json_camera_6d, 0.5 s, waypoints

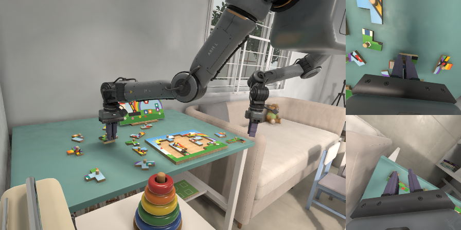R 406 94 1014, -8 96 27, -16 26 -95, 28. L -276 95 881, -9 96 28, -78 11 -62, 11. Base. Camera 408, 8 -96 -27
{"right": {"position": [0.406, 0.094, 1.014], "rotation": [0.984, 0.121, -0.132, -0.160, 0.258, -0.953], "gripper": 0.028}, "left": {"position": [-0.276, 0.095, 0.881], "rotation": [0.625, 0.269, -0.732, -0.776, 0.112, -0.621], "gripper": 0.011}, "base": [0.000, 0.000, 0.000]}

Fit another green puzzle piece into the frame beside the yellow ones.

{"right": {"position": [0.406, 0.094, 1.015], "rotation": [0.985, 0.117, -0.125, -0.151, 0.256, -0.955], "gripper": 0.028}, "left": {"position": [-0.174, 0.087, 0.873], "rotation": [0.930, 0.170, -0.326, -0.358, 0.222, -0.907], "gripper": 0.000}, "base": [0.000, 0.000, -0.001]}
